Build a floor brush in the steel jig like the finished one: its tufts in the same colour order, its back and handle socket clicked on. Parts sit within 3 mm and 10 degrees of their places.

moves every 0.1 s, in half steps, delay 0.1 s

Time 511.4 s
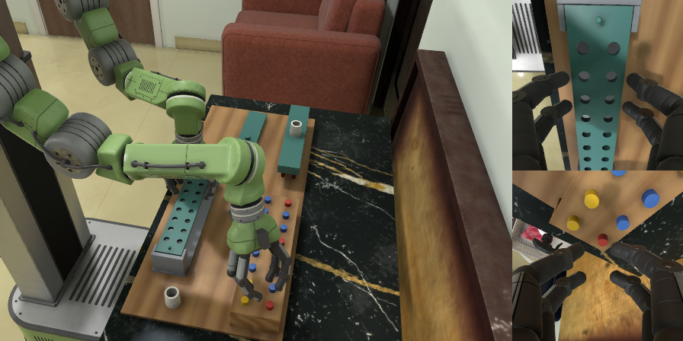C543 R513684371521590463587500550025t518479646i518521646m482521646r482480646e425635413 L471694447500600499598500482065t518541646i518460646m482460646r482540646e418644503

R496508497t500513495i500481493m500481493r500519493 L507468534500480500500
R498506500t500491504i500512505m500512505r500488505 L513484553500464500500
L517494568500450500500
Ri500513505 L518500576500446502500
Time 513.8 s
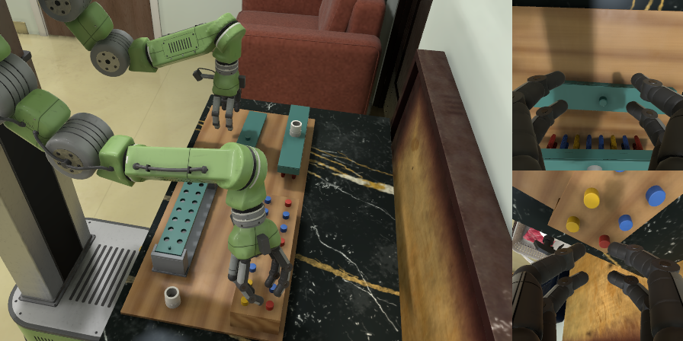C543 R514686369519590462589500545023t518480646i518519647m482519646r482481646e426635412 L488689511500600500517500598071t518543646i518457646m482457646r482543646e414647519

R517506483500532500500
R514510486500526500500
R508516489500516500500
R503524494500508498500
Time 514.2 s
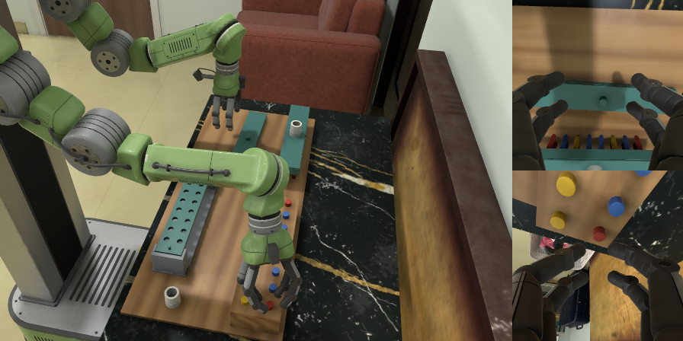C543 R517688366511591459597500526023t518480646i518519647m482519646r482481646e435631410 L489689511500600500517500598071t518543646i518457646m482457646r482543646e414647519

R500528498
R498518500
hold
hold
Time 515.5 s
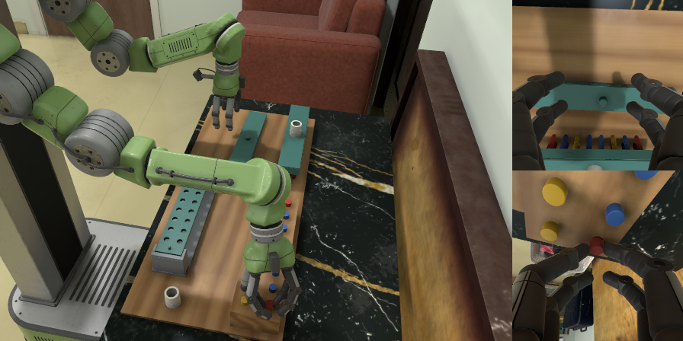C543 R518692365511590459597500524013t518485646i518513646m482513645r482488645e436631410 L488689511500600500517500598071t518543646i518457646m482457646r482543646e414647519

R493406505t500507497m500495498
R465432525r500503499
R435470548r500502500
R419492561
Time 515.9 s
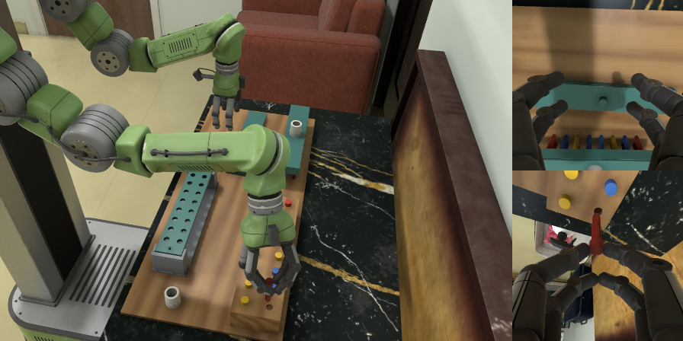C543 R515675368511590459597499524011t518486646i518513646m482507643r482493643e433630411 L489689511500600500517500598071t518543646i518457646m482457646r482543646e414647519

R412498566
R412502566
R412502566
R412502566
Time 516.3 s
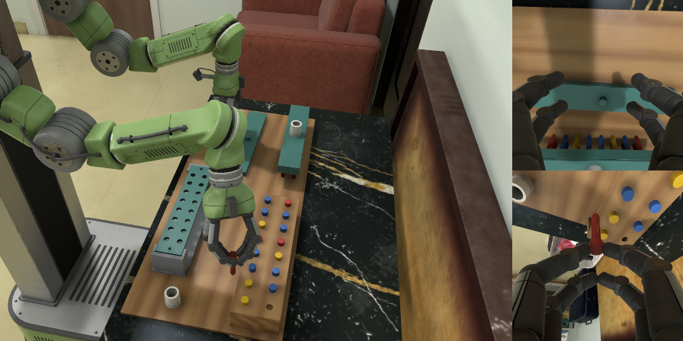C543 R497674382512590459597499524011t518486646i518513646m482507643r482493644e416637418 L488689511500600500517500598071t518543646i518457646m482457646r482543646e414647519

R412502566
R414502565
R419504561e426500508
R435512546e441498502
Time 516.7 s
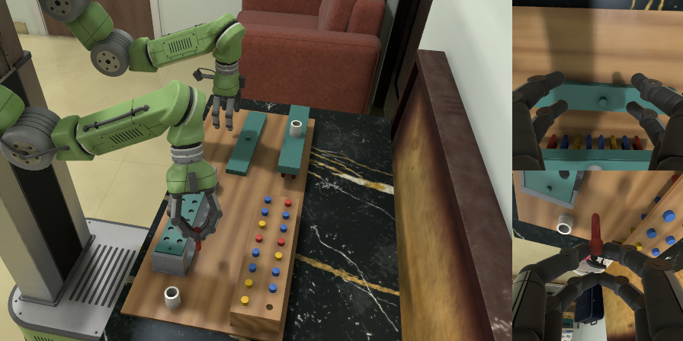C543 R478674396512590459597499524011t518486646i518513646m482507643r482493644e397640423 L488689511500600500517500598071t518543646i518457646m482457646r482543646e415647519

R459520530e462502500
R479516515
R493506505
hold
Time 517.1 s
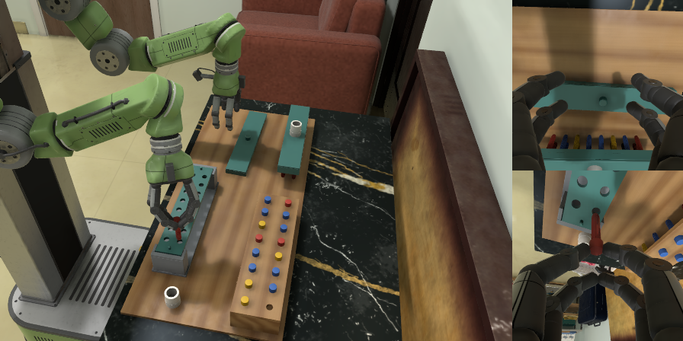C543 R469677403511590458597499524011t518486646i518513646m482507643r482493644e388641423 L488689511500600500517500598071t518543646i518457646m482457646r482543646e415646519

hold
R498506500
R500516500
R500528500
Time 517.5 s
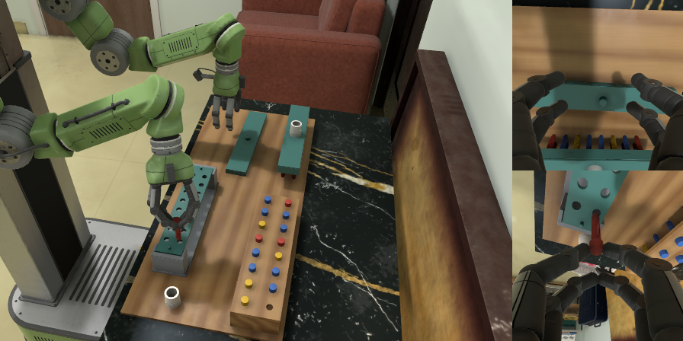C543 R468677403510590459597500524011t518486646i518513646m482507643r482493644e388641423 L488689511500600500517500598071t518543646i518457646m482457646r482543646e414646519

R500534500
R498542500
R496544499
R496538499
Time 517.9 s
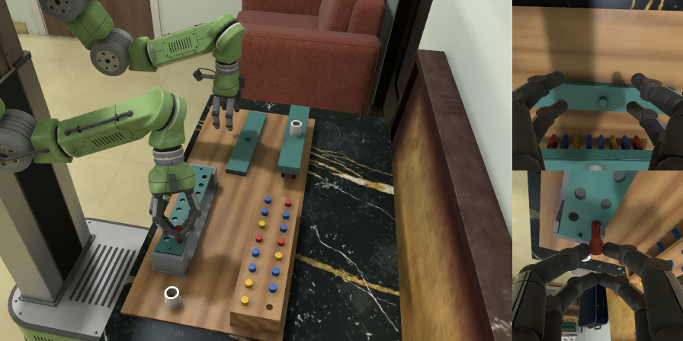C543 R469685403510590459597500524011t518486646i518513646m482507643r482493644e387643423 L488689511500600500517500598071t518543646i518457646m482457646r482543646e415646519

R496528499
R498514500
hold
hold
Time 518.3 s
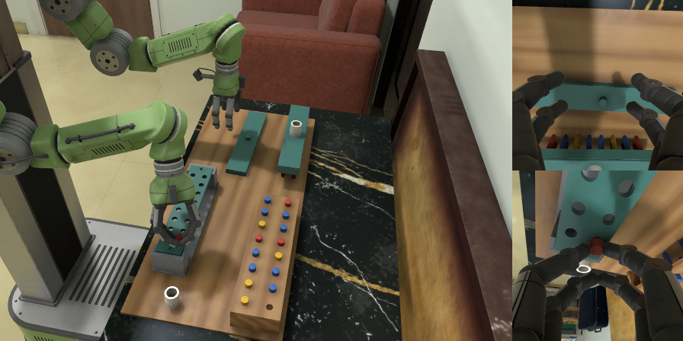C543 R468692403510590459597500524011t518486646i518513646m482507643r482493644e386645423 L488689511500600500517500598071t518543646i518457646m482457646r482543646e414646519

R498500500t500505499i500492497
R498502500t500502500i500497499m500499500r500501500
Rt500499500i500501500m500501500r500499500
Rt500499499i500502500m500502500r500498500
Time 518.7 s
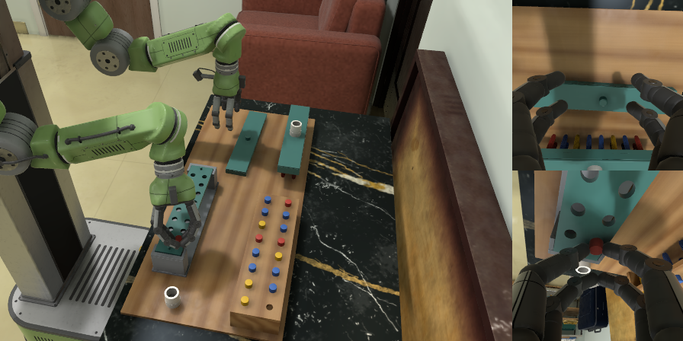C543 R468692403510590459597500524012t518485647i518513647m482507644r482493644e386645423 L488689511500600500517500598071t518543646i518457646m482457646r482543646e414646519

Rt500498499i500502500m500502500r500498500
R500492500t500498500i500502500m500503500r500497500
R502474500t500497500i500503500m500503500r500496500
R510458502500498500500i500504500m500506501r500493501
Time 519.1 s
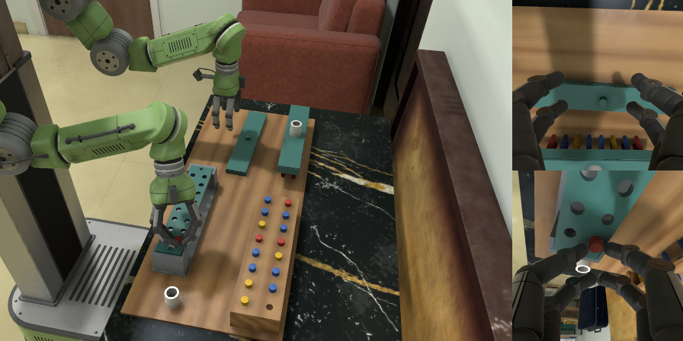C543 R469691403510590459597500524017t518483646i518515647m482510644r482491644e386645423 L488689511500600500517500598071t518543646i518457646m482457646r482543646e415646519

R536466504500492500500i500504500m500507502r500492502
R566484507500488500500m500507503
R588496509500484500500t500500501m500505502r500495502
R598502510500482500500m500503501
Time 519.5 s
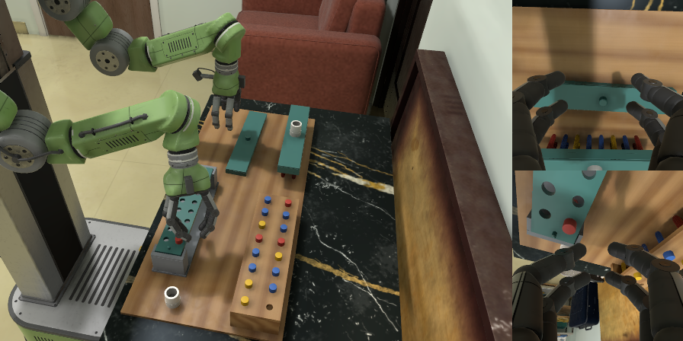C543 R479685404513590459595500530023t518481646i518519647m482517646r482483645e394643423 L488689511500600500517500598071t518543646i518457646m482457646r482543646e415646519

R600504509500482500500
R598502508500480500500m500501500
R592502509500480498500m500501500
R582504510500482498500
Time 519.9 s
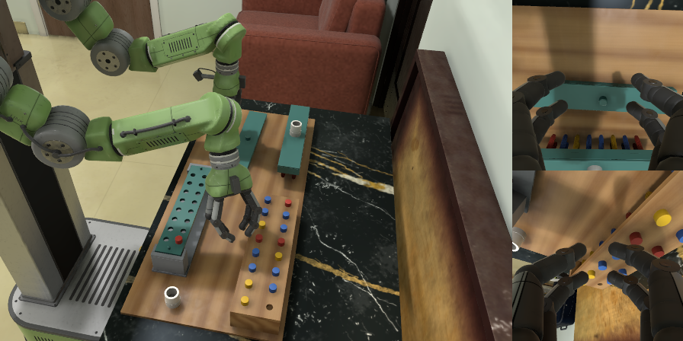C543 R502686406517591461590501543023t518481647i518520647m482519646r482481646e412641425 L489689511500600500517500598071t518543646i518457646m482457646r482543646e414646519

R558512506502488498500t500499500
R534520504502494498500
R514528502
R502530500500498498500
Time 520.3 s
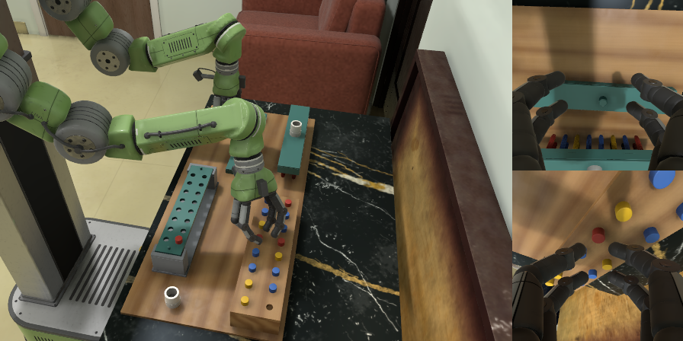C543 R513690407520591463587501549024t518480647i518520647m482519646r482481646e423638425 L489689511500600500517500598071t518543646i518457646m482457646r482543646e414646519

R498520500
hold
hold
hold
R498500500t500506500i500494500m500496500r500505500
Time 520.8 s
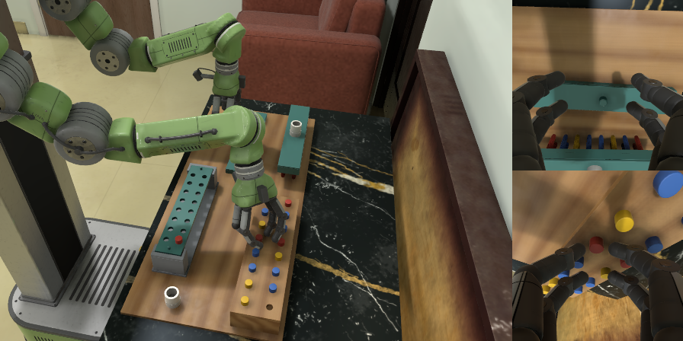C543 R513693407521591463587500550024t518480647i518520647m482519646r482481646e423639425 L488689511500600500517500598071t518543646i518457646m482457646r482543646e414646519

R496502499
Rt500506500m500496500
Rt500504500i500496500m500496500r500504500
Rt500502499i500497499m500498500
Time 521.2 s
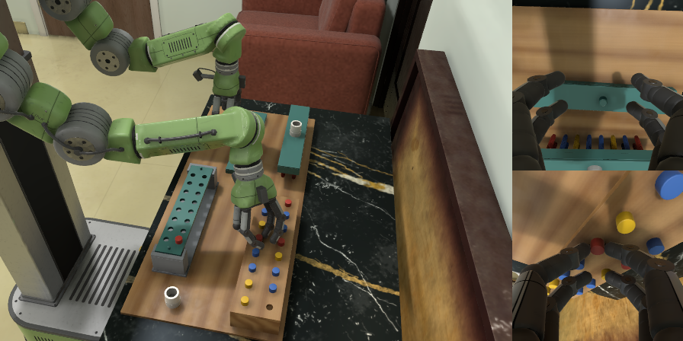C543 R513694407521591463587500550014t518486647i518515647m482516646r482485646e423639425 L488689511500600500517500598071t518543646i518457646m482457646r482543646e414646519

R498494500t500505498i500491497m500494498r500506498
R498472500t500507496i500488495m500492496r500508496
R498446500t500507497m500493497
R498420500t500508497i500489496m500495498r500506498
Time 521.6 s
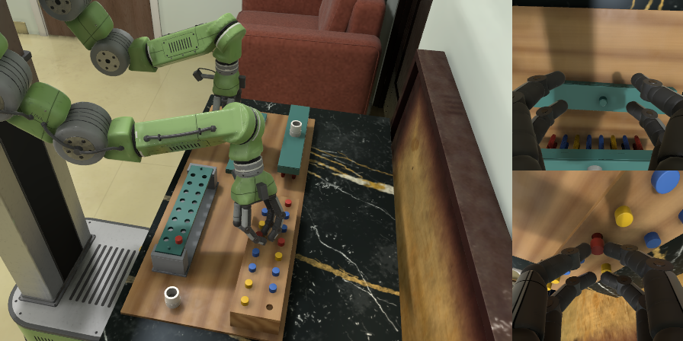C543 R513690407521591464587500550011t518487646i518514647m482509644r482492644e423639425 L489689511500600500517500598071t518543646i518457646m482457646r482543646e414646519

R490408500r500503499
R456434499
R417472496
R395492495
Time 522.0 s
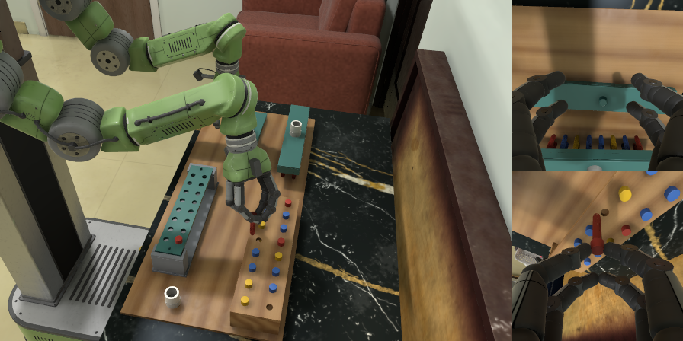C543 R507675407522591464586500550011t518487646i518514647m482508644r482494643e421636425 L489689511500600500517500598071t518543646i518457646m482457646r482543646e414646519

R388498493e400514493 Le502502500
R386502493
R389502496
R389502496
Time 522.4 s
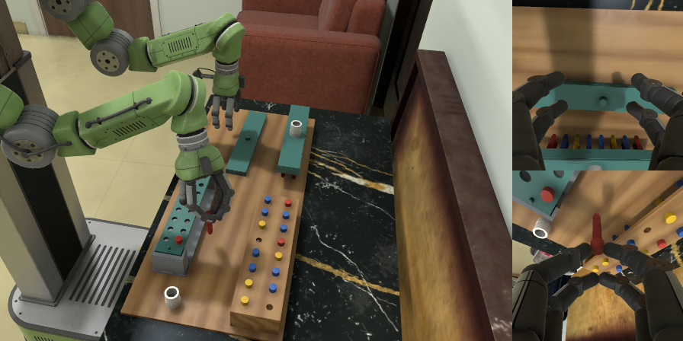C543 R483674406522591464586499550011t518487646i518514647m482508644r482494643e399640424 L488689511500600500517500598071t518543646i518457646m482457646r482543646e414646519

R395504495
R418512494
R446520497
R474516500
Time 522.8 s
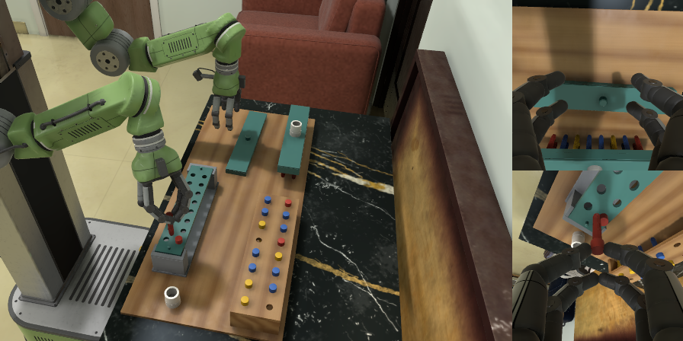C543 R464675405522591464586499550011t518487646i518514647m482508644r482494643e378641422 L488689511500600500517500598071t518543646i518457646m482457646r482543646e415646519

R492506499
hold
hold
R495506503
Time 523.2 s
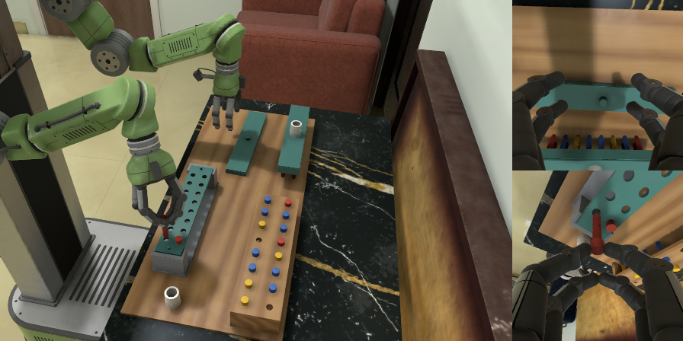C543 R462677405521591464587500550011t518487646i518514647m482508644r482494643e375641422 L489689511500600500517500598071t518543646i518457646m482457646r482543646e415646519

R493516503
R496526501
R498536500
R500542498
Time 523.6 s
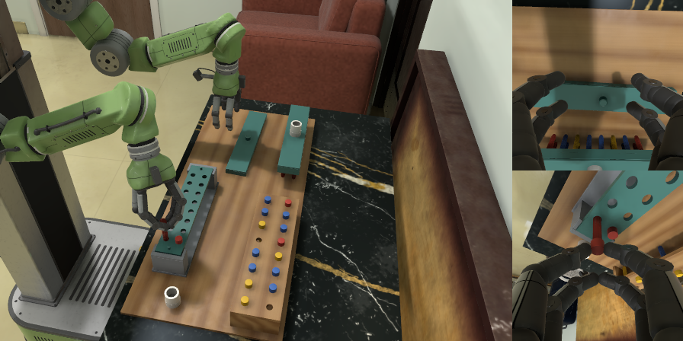C543 R462681405521591463587500550011t518487646i518514647m482508644r482494643e374642422 L488689511500600500517500598071t518543646i518457646m482457646r482543646e415646519

R500544498
R498536500
R498526500
R498514500
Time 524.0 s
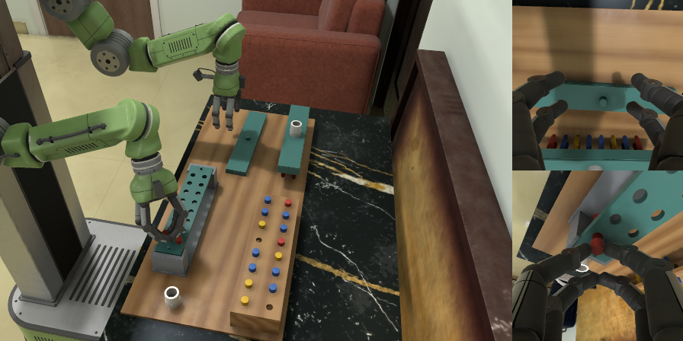C543 R462690405521591463587500550011t518487646i518514647m482508644r482494643e373644421 L489689511500600500517500598071t518543646i518457646m482457646r482543646e415646519

hold
hold
hold
R498502502t500504499i500494498m500499500r500501500
R498504502t500500501i500499500m500499500r500501500
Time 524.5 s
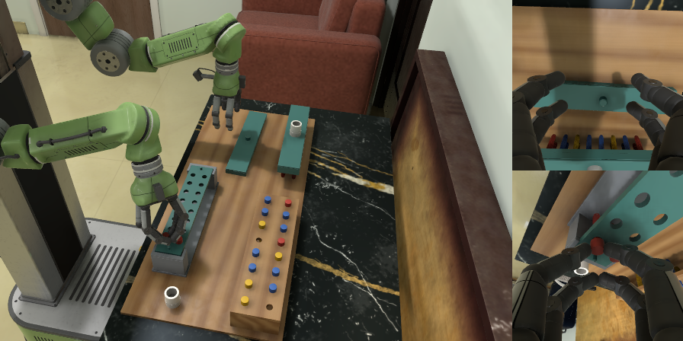C543 R462692405521591463587500550011t518487646i518514647m482508644r482494643e372644422 L488689511500600500517500598071t518543646i518457646m482457646r482543646e415646519

R498502500t500499500i500501500m500501500r500499500
Rt500499499i500502500m500502500r500498500
R498498500t500498499i500502500m500503500r500497500
R498492500t500497500i500503500m500503500r500497500
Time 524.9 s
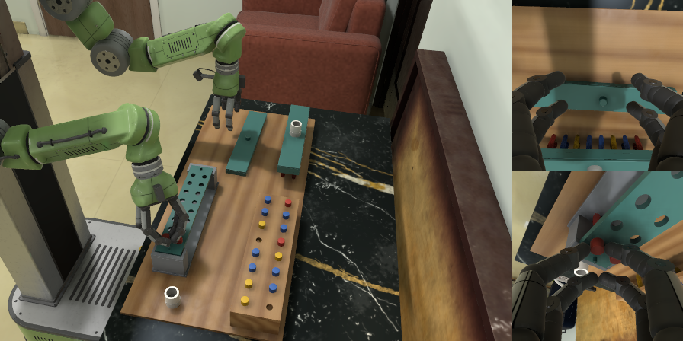C543 R462692405521591463587500550015t518485647i518516647m482509644r482493644e372644421 L488689511500600500517500598071t518543646i518457646m482457646r482543646e415646519

R500474500t500496500i500504499m500506501r500492501
R507458495m500507502r500491502
R533466483t500498500i500502500m500507502r500492502
R560484470r500494502
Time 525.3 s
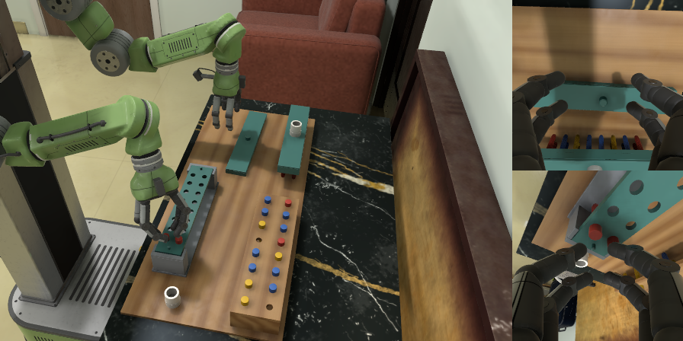C543 R463686404521591464587500550022t518481647i518519646m482515645r482485645e374644422 L488689511500600500517500598071t518543646i518457646m482457646r482543646e415646519

R578494460m500503501
R586498458
R589500456
R587500454
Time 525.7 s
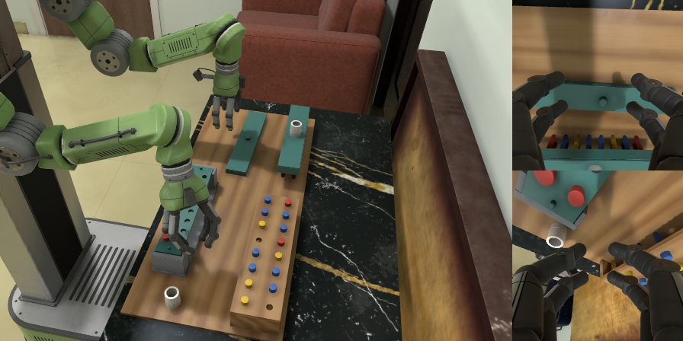C543 R481686395520591464587501550023t518481647i518520647m482519646r482481646e390644422 L489689511500600500517500598071t518543646i518457646m482457646r482543646e415646519

R587500456
R589500456m500501500
R589500456
R587500456
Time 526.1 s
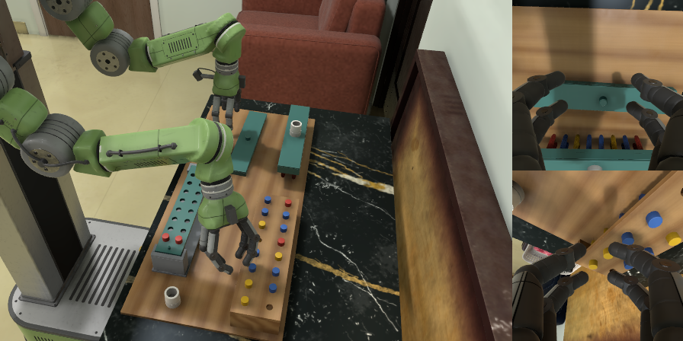C543 R501686385520591464587501550023t518481647i518520647m482519646r482481646e410642419 L488689511500600500517500598071t518543646i518457646m482457646r482543646e414646519

R580502459
R571504465
R548510478
R527518486
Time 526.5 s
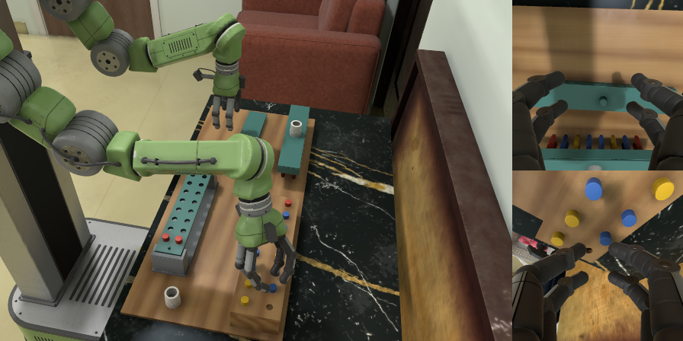C543 R518687377520591463587501550023t518481647i518520647m482520646r482481646e428635415 L489689511500600500517500598071t518543646i518457646m482457646r482543646e414647519

R511528496
R502530500
R498520502
hold
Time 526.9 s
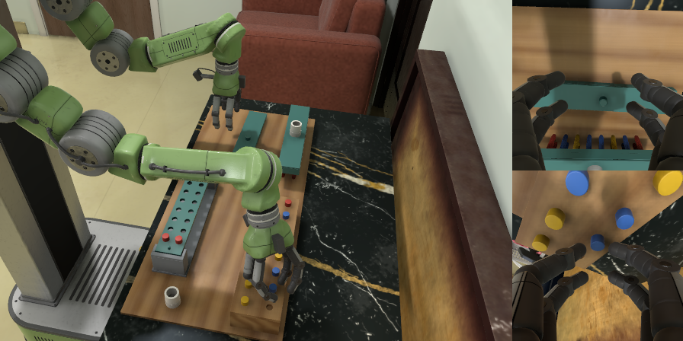C543 R520693376521591464587500550023t518481647i518520647m482520646r482481646e431634413 L488689511500600500517500598071t518543646i518457646m482457646r482543646e414647519

hold
hold
R498500500t500505500i500494500m500496500r500505500
R498502500
Rt500505500i500494500m500496500
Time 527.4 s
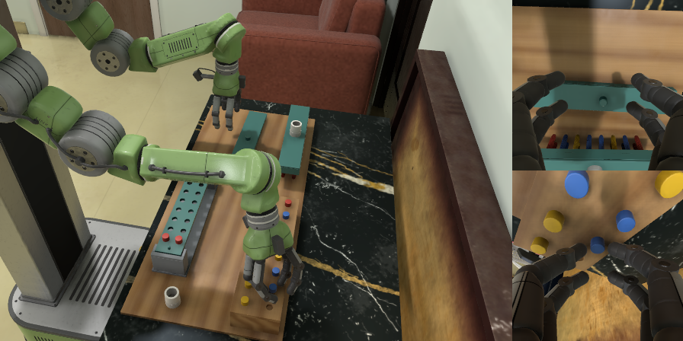C543 R520694375521591464587500550019t518483647i518518647m482518646r482483647e431635413 L488689511500600500517500598071t518543646i518457646m482457646r482543646e414646519

Rt500504500i500496500m500496500r500504500
R500498502t500501500i500498499m500499500r500501500
R500494502t500504498i500493497m500495498r500505498
R498472500t500507497i500488495m500492497r500509496
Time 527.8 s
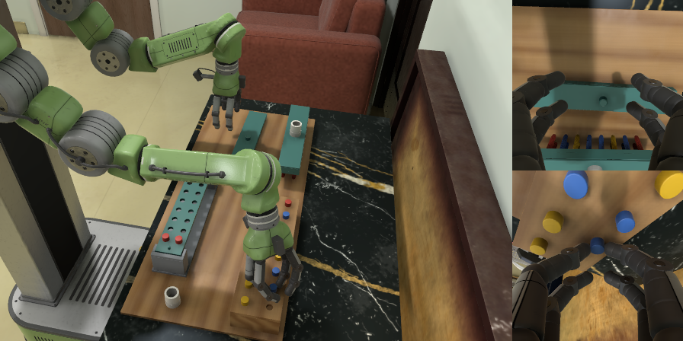C543 R520694376521591464587500550013t518486647i518515647m482515646r482487646e431635413 L488689511500600500517500598071t518543646i518457646m482457646r482543646e414646519

R498446500i500489496m500492497
R498418500t500508497i500489496m500494498
R491406505
R465434525
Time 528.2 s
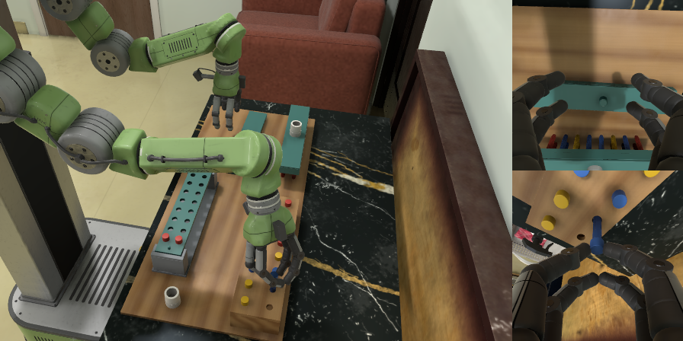C543 R520680376522591464586500550011t518486646i518513646m482508644r482494643e431633413 L488689511500600500517500598071t518543646i518457646m482457646r482543646e414646519

R435472548
R417492559
R410498562
R410500564
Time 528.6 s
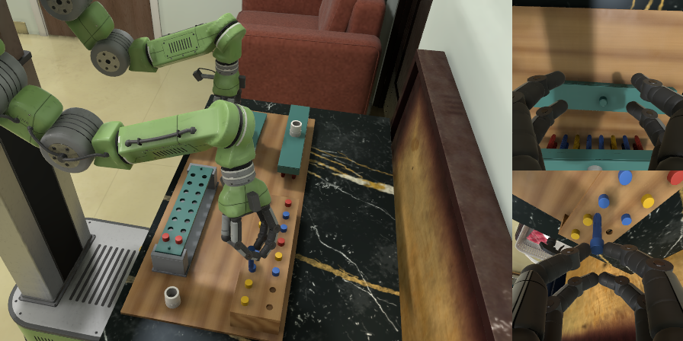C543 R506674386522591464586499550011t518486646i518513646m482508644r482494643e421636417 L488689511500600500517500598071t518543646i518457646m482457646r482543646e414646519

R410502564
R410502564
R410502562
R413502560
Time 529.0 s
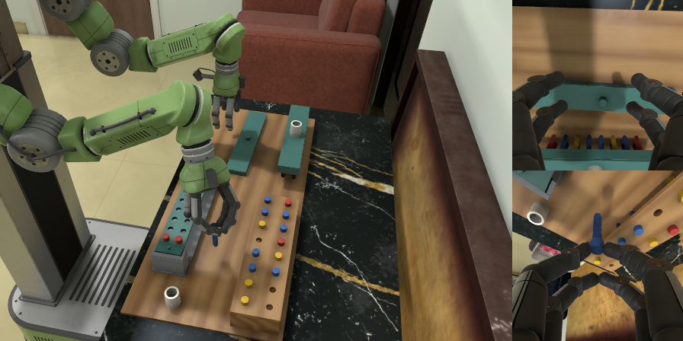C543 R487674399522590463586500550011t518486646i518513646m482508644r482494643e402641422 L488689511500600500517500598071t518543646i518457646m482457646r482543646e415646519

R417504559
R436512544
R459520528
R480516513
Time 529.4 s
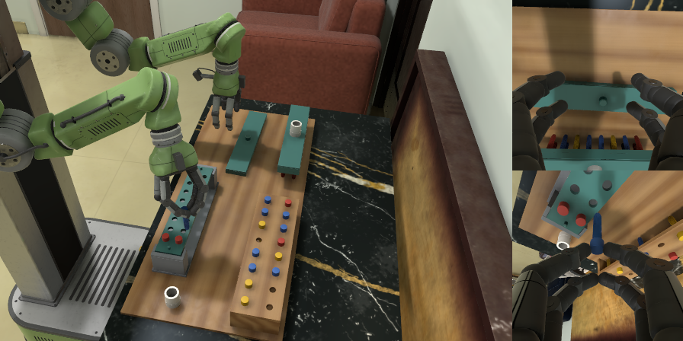C543 R472676410522590463586500550011t518486646i518513646m482508644r482494643e387643423 L488689511500600500517500598071t518543646i518457646m482457646r482543646e415646519

hold
hold
hold
R496506499
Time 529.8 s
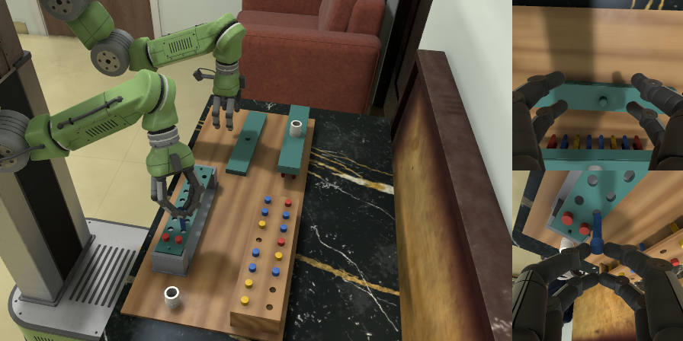C543 R471677411521591463587500550011t518486646i518513646m482508644r482494643e385643422 L489689511500600500517500598071t518543646i518457646m482457646r482543646e415646519

R496516497
R498526498
R500534500
R500542502
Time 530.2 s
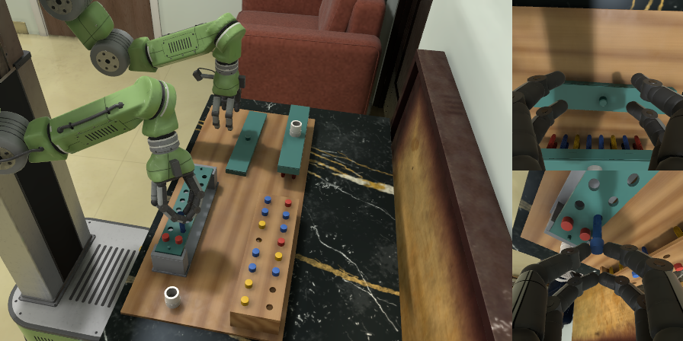C543 R470682411521591463587500550011t518486646i518513646m482508644r482494643e384644422 L488689511500600500517500598071t518543646i518457646m482457646r482543646e415646519

R500544502
R498538502500500498500
R498526502
R498514502
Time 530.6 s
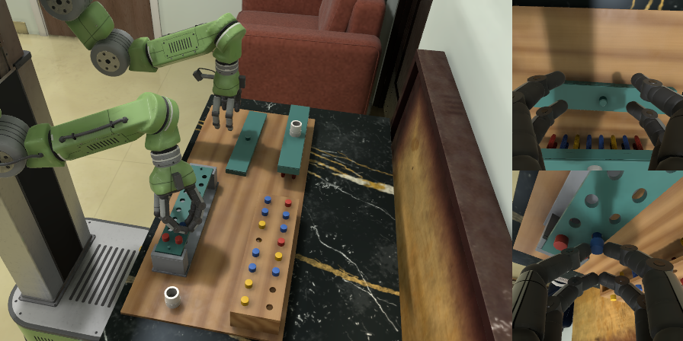C543 R470690411521591463587500550011t518486646i518513646m482508644r482494643e382646422 L489689511500600500517500598071t518543646i518457646m482457646r482543646e415646519

hold
hold
R498498500
Rt500506498i500493498m500499500
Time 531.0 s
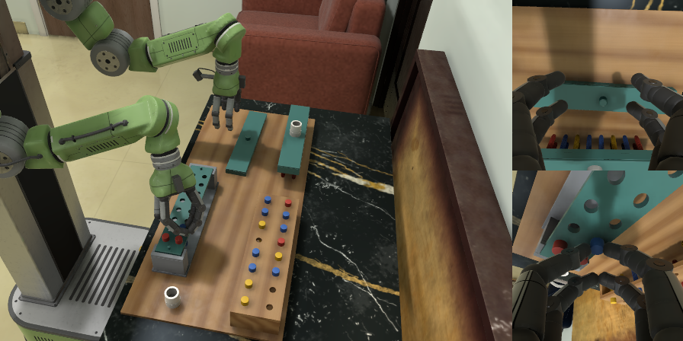C543 R470692411521591463587500550011t518486646i518513646m482508644r482494643e382646422 L488689511500600500517500598071t518543646i518457646m482457646r482543646e415646519

R498500500t500502499i500497499r500501500
R498502500t500499500i500501500m500501500r500499500
Rt500498500m500501500r500498500
Rt500498500i500502500m500502500r500498500
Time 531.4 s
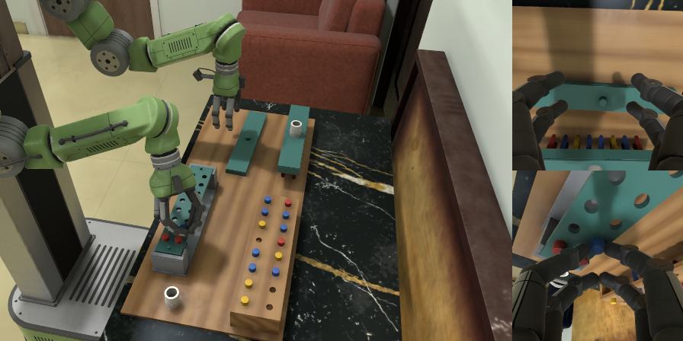C543 R470692411521591463587500550014t518485647i518515647m482508644r482493643e382646422 L488689511500600500517500598071t518543646i518457646m482457646r482543646e415646519

Rt500498500i500502500m500503500r500497500
R500494500t500496500i500504500m500505500r500496500
R502474498m500506501r500493502
R509456493m500507502r500492502
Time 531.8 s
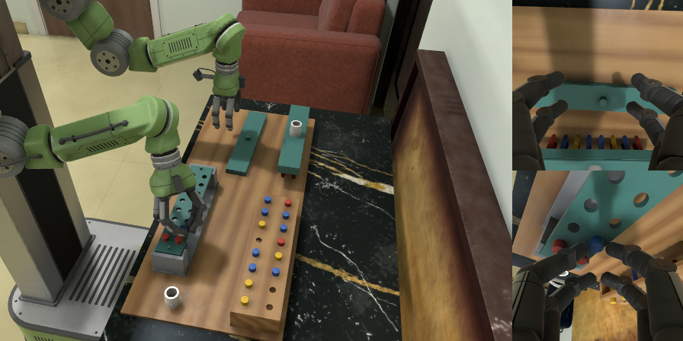C543 R471691411521591463587500550020t518482647i518517647m482512644r482490643e382646422 L488689511500600500517500598071t518543646i518457646m482457646r482543646e415646519

R532466479m500506502r500493503
R559486463i500501500r500495502
R577496452m500503501r500497501
R586500450
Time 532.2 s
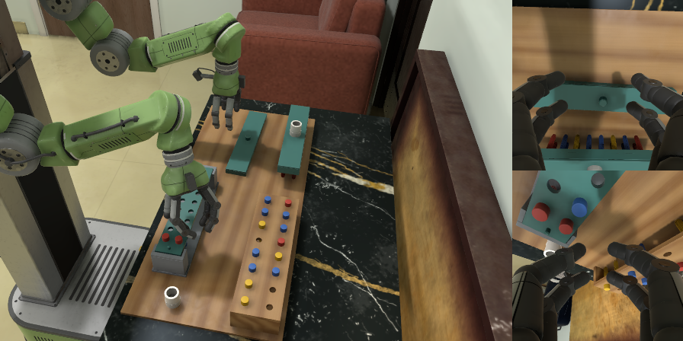C543 R480685405521591464587500550023t518480647i518519647m482518646r482482646e390645423 L488689511500600500517500598071t518543646i518457646m482457646r482543646e415646519

R588502448r500498500
R584502447r500499500
R579502450
R572504457
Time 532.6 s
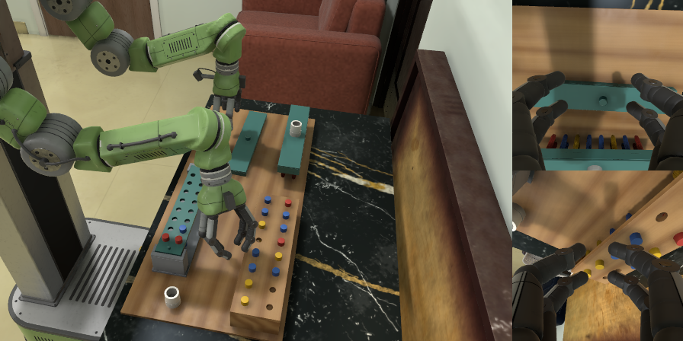C543 R499686394521591464587500550023t518480647i518520647m482519646r482481646e408643422 L489689511500600500517500598071t518543646i518457646m482457646r482543646e414646519

R552512468
R529520483
R512528492
R500530498
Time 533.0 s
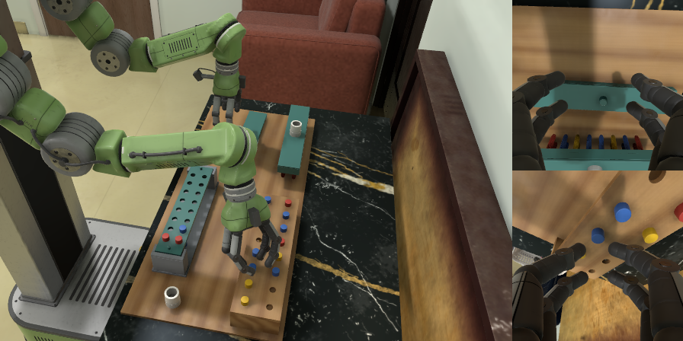C543 R510690388521591463587500550023t518480647i518520647m482519646r482481646e420640419 L489689511500600500517500598071t518543646i518457646m482457646r482543646e414647519

R498518502
R498506502
R498500500500500500500
hold
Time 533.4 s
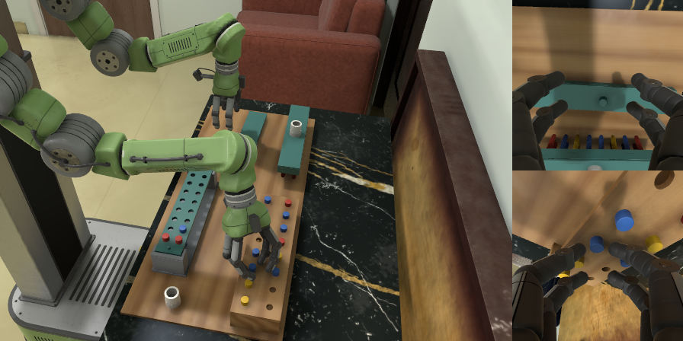C543 R510693388521591463587500550023t518480647i518520647m482519646r482481646e420641419 L488689511500600500517500598071t518543646i518457646m482457646r482543646e414646519

Rt500503500i500497500m500498500r500502500
R498500500t500505500i500494500m500495500r500505500
R498502500t500505500
R500502500t500505500i500495500m500495500r500505500
Rt500502499i500497499m500498499r500502499
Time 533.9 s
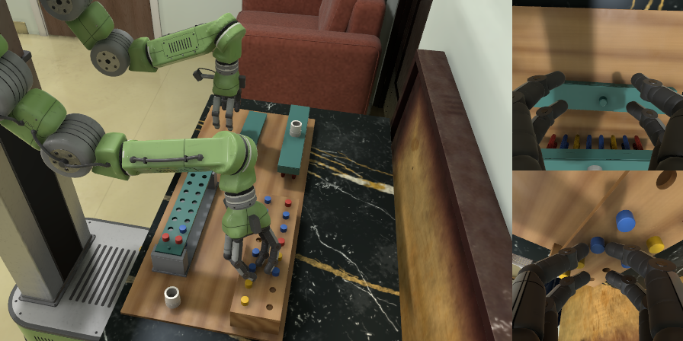C543 R510694387521591463587500550015t518484647i518515647m482516647r482484647e420641419 L488689511500600500517500598071t518543646i518457646m482457646r482543646e414646519

Rt500505498i500492497m500494498r500506498
R498496500t500507497i500489495m500492496r500508496
R498474500
R498446500i500490496m500495498r500505498
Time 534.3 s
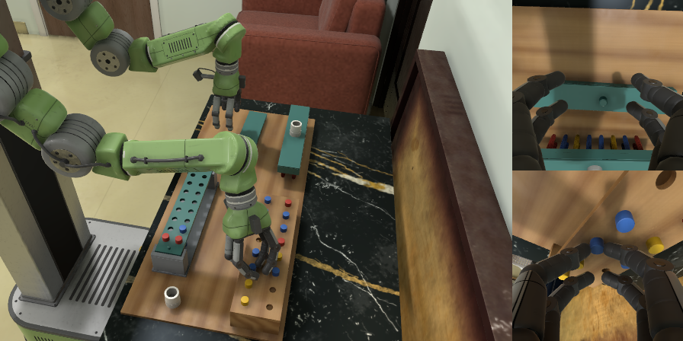C543 R510694387521591463587500550012t518486646i518514646m482510645r482490645e420641419 L488689511500600500517500598071t518543646i518457646m482457646r482543646e414646519

R496418501
R491406505
R469434517
R440470532
